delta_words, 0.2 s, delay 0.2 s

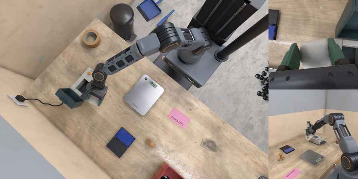R -218 932 104, -31 73 -61, -90 -2 43, 62. Camera 1967, 0 99 17, 100 0 0

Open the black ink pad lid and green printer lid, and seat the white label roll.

R left 30 up 29 away 77 cw 10 tipright 1 close 12
